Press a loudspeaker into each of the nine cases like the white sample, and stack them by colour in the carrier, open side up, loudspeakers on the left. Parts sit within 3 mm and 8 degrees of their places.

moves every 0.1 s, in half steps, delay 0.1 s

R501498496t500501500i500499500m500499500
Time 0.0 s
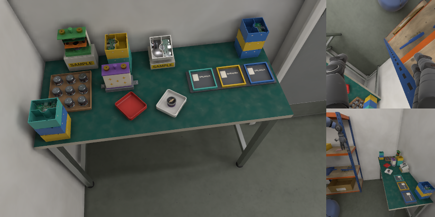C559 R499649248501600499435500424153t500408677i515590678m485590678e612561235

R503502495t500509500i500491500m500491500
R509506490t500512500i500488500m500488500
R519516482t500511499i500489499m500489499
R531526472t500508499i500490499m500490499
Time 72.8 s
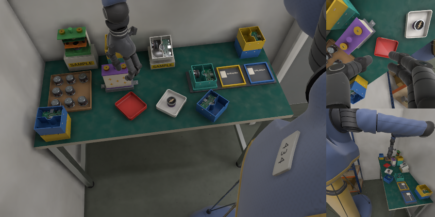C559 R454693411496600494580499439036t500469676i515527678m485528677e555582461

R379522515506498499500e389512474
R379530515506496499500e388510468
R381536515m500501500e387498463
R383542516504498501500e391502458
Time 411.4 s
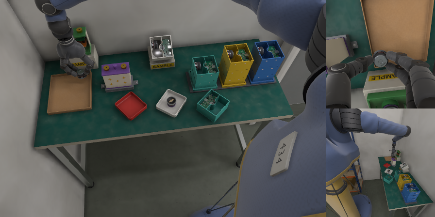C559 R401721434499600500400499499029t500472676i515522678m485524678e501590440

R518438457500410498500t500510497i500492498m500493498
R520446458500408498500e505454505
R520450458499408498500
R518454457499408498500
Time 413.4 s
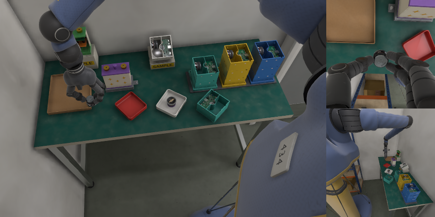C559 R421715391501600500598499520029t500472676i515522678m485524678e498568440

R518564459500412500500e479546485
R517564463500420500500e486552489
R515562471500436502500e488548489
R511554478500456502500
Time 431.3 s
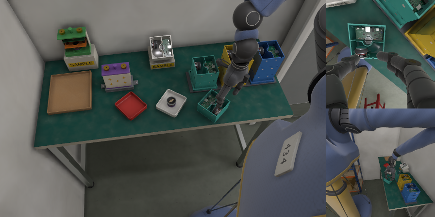C559 R561717400500600500566500575053t500438676i515500670m485527678e632563450

R501508496t500504500i500551508m500529500
R499514496t500498500i500544506m500529500
R499520496i500530500
R501524496
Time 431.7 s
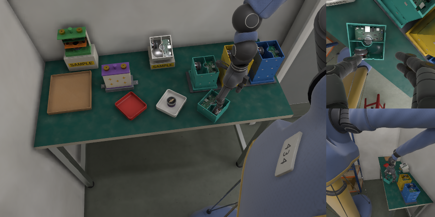C559 R561720400500600500566500575088t500441677i515548679m485555679e630564451

R502524499t500499500
R502522499
R505518497i500501500
R506520499
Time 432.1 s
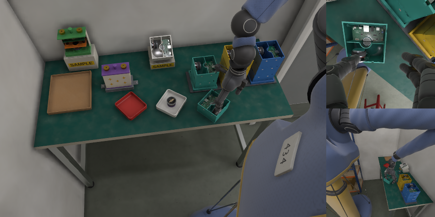C559 R561725400500600499566501575099t500439676i515559678m485559678e626566452

R508526502
R510532502
R510536502
R508534500506498493500t500503502
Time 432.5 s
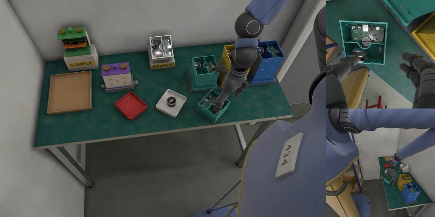C559 R561728400497600497566504575101t500437675i515560678m485559678e627565452

R508532500t500504502
R508528500
R510528502t500505503
R510528502
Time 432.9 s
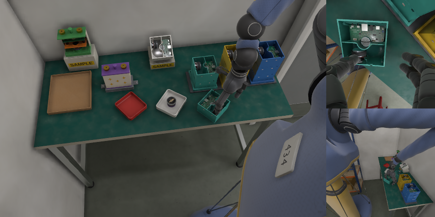C559 R561730400495600495566507575101t500436675i515560678m485559678e627565452

Rt500506503
Rt500507503
Rt500508503
R508524500t500509503
R508514500t500510503
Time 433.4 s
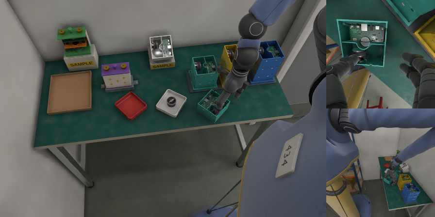C559 R562730400494600494566508575102t500436676i515560678m485559678e628564452

R506498499
R493480496t500511502
R477464493e477520511
R451462489
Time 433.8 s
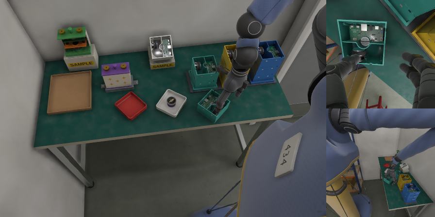C559 R561728400497600497566504575097t500441678i515560678m485559678e627565452

R435472487t500496499
R439486488t500493498
R457494492
R481496493
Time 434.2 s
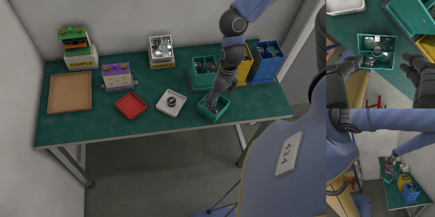C559 R550722399500600500566500575095t500442678i515560678m485560678e619570455

R495498495
R503498497
hold
hold
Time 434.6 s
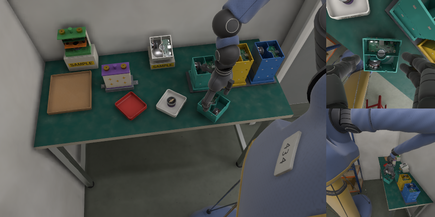C559 R548722398500600500566500575098t500439677i515560678m485560678e615572456

hold
hold
R500498498
hold
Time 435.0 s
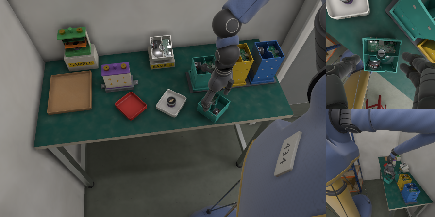C559 R548722398500600500566500575098t500439677i515560678m485560678e615572456

hold
R500508498t500493500i500507500m500507500
R502522499
R502536499
R500544498
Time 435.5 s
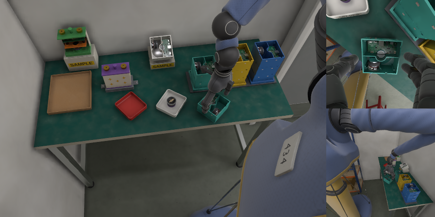C559 R548726398501600500566500575110t500433677i515565678m485565678e614573457

R499538498
R500524498
R503510497
hold
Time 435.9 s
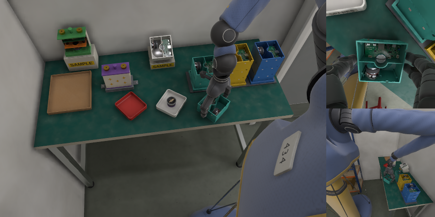C559 R548733398501600500566500575111t500433677i515566678m485566678e608576458

hold
hold
Rt500510500i500492500m500493500
Rt500511500i500489500m500489500
